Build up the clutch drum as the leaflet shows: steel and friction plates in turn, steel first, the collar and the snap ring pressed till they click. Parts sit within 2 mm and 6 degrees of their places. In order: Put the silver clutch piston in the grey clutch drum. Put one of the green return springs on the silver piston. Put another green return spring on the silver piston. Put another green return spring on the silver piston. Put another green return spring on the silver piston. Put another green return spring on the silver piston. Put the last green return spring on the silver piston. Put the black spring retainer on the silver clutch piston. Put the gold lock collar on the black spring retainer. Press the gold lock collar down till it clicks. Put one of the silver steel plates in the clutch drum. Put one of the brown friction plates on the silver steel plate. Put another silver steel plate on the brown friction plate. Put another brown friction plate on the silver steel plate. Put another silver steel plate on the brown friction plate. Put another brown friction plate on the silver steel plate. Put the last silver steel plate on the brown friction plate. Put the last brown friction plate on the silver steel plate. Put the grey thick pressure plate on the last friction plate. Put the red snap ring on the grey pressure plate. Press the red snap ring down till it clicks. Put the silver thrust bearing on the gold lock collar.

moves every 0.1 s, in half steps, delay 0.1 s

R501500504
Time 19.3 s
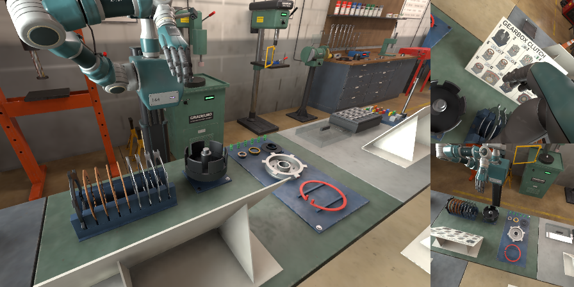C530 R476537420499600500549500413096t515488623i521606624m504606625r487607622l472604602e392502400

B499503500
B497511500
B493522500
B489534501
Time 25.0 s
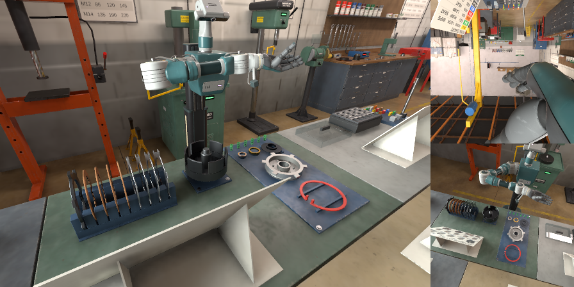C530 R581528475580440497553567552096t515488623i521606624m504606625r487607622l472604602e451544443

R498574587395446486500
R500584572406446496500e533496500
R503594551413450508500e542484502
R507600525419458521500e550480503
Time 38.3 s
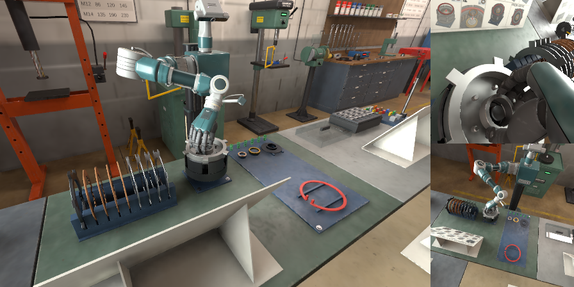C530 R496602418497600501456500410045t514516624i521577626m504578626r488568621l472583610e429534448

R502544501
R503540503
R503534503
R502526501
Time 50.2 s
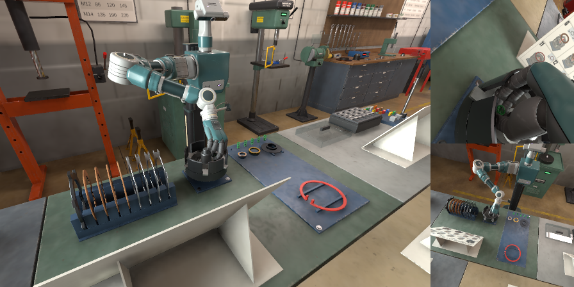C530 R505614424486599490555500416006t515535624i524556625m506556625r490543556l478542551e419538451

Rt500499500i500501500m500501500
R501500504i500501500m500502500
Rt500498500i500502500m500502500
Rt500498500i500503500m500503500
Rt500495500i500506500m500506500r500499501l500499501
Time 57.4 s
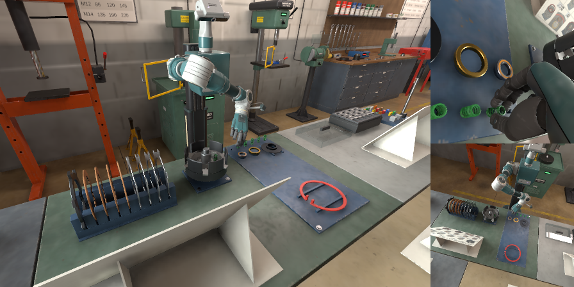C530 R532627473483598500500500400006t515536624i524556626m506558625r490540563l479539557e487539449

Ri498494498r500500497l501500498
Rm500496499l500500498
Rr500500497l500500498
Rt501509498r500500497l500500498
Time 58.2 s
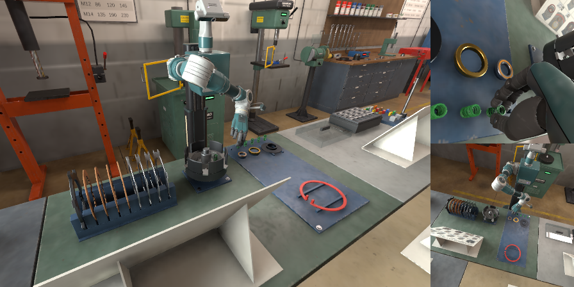C530 R532626473483598500500500400006t515535624i524556626m506557625r491540558l479540553e486539449

R491450490500502500500r499501499l500501499
R478442471500508500500l500501499
R464438449500512500500r500501499
R457434437500514500500i498494497r500501499
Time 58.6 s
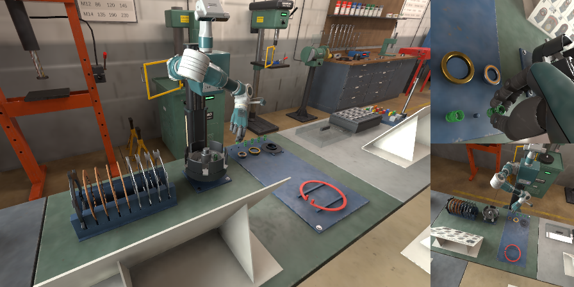C530 R528615467483599501496500400005t515536624i524555626m507557625r490541557l478542551e477531448

R453432432500516500500r500502499
R453430430500516500500
R454434427500516500500
R455440423500516500500
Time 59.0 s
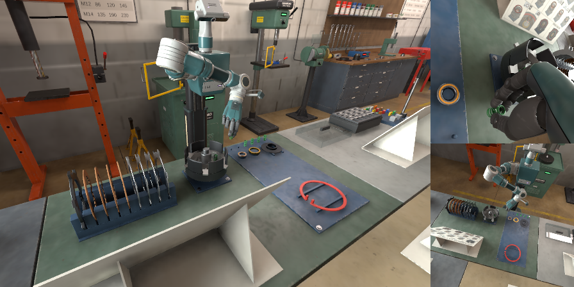C530 R518601452483599503485501401005t515536624i524555625m506557625r490543556l478542551e458524447

R459450420499516502500t502511496i498493498m499495498
R461462415499516502500
R467474412498516501500e454496506
R470486407500516500500e466502503
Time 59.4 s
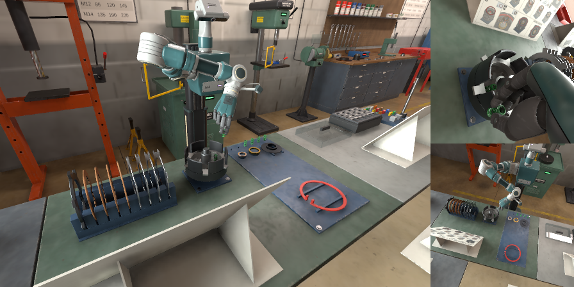C530 R511593436483598505475501403005t515536624i524555626m506557625r490543556l478542551e445522448

R472496408498514501500
R476508415498514501500
R482522432498510501500
R491542457498506501500
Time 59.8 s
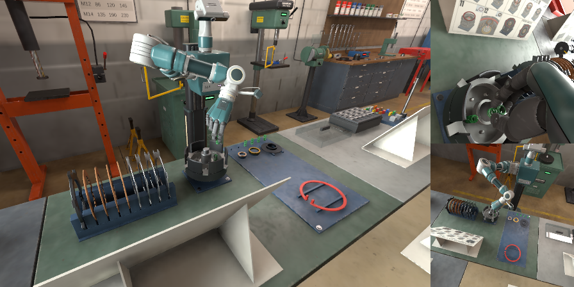C530 R505594416484598507465501406005t515536624i524555626m506557625r490543556l478542551e442524448

R494560479498504501500
R498570494
R500556500
R501530504t501510497
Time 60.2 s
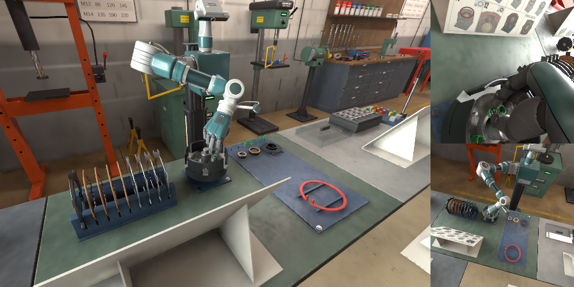C530 R505607413484598507463500407005t515536624i524555626m506557625r490543556l478542551e444530446

hold
hold
hold
R502510499
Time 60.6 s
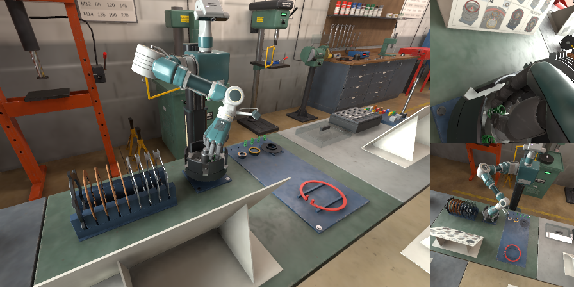C530 R505608413484598507463500407005t515536624i524555626m506557625r490543556l478542551e444531445

R502524499
R502530501
R501524504
R501514504
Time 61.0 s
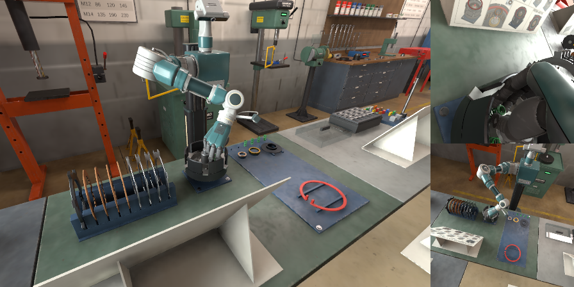C530 R505613413484598507463500407005t515536624i524555626m506557625r490543556l478542551e445533445

hold
R501500502
hold
Rt500508498i499494498m500497499
Rt500503499i500498499m500499499
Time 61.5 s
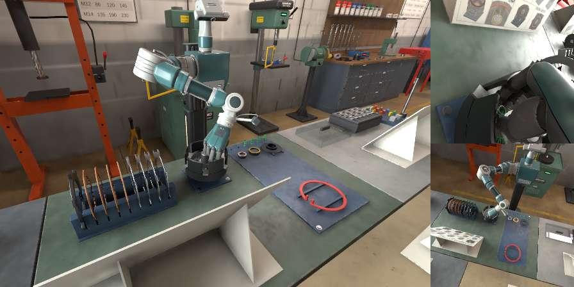C530 R505614413484598506463500407005t515535624i524555626m506557625r490543556l478542551e445534445

Rt500499500i500501500m500501500
Ri500502500
Rt501499500i500503500m500502500
Rt501498500i500503500m500503500
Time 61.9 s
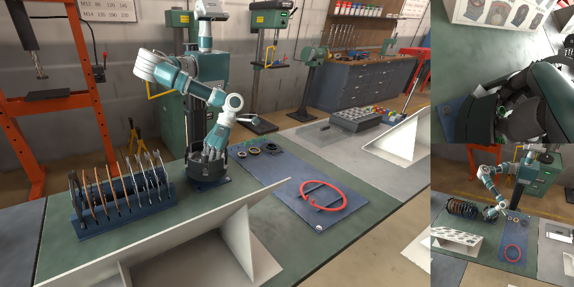C530 R505614413484598506463500407008t514533624i524556626m506558625r490543556l478542551e445534445

Rt501495500i500508500m500506500r500499501l500499501
Ri500511500r500499502
Rt500498500i500511500r500498506l501498505
Ri501509500m501501500r500499504l501499504
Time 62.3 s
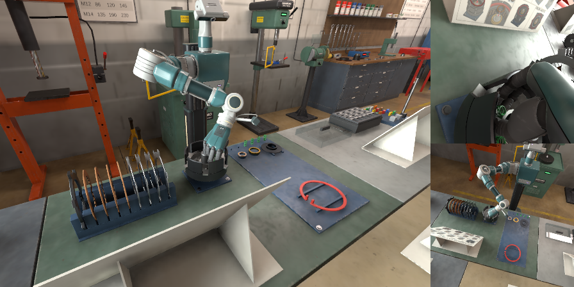C530 R505614413484598506463500407019t515529624i523562625m506564625r490542558l478540553e445534445

Rr500499507l501498504
Ri501507500r500499505l500500504
R501494496i502507501l500500504
R503478495
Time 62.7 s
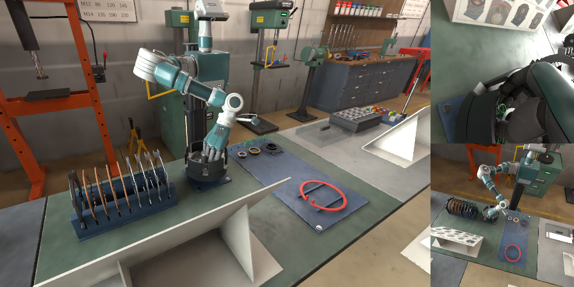C530 R505614414484598506463500407019t515529624i523564624m507564625r490540565l479539557e446534445

R503458495r500500501l501500503
R503438497l500500501
R504428501i502503501e488464511
R501422504i500498500l500500499e491460513
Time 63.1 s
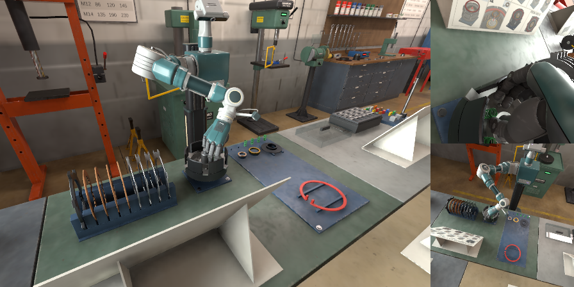C530 R505606412484599506463500407022t515529624i524570625m507564625r490540566l479539560e444529446

R502420506i499495500
R499446504i499495499
hold
Ri500498500
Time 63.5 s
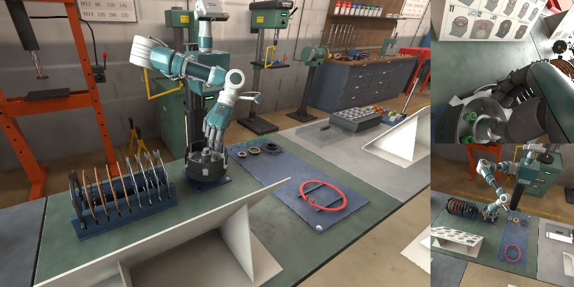C530 R505593413484598506463500407020t515529624i524565625m507564625r490540566l479539560e442524448

hold
hold
hold
R502498506
hold
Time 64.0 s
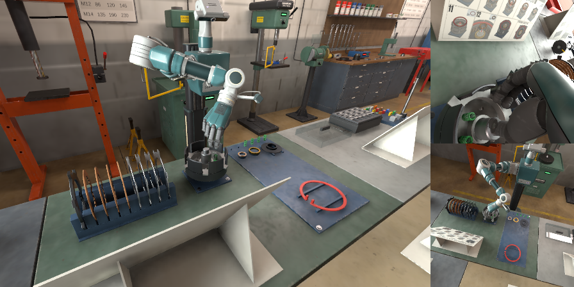C530 R505593413484598506463500407020t515529624i524564625m507564625r490540566l479539560e442524448

hold
hold
R518498545500498500500t500496500i500504500m500504500
R533500587500494500500
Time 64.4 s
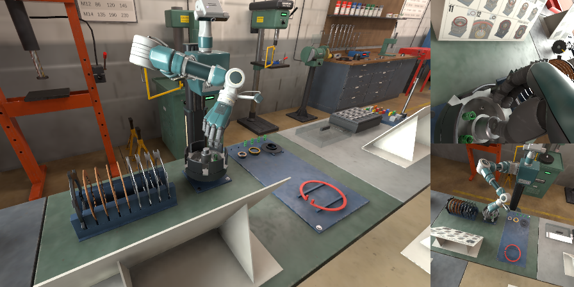C530 R506593415484598507463500407021t515529624i524565625m507565625r490540566l479539560e443524448

R543498609500492500500
R543500609500494500500
R544506604500494500500
R547512601502494499500
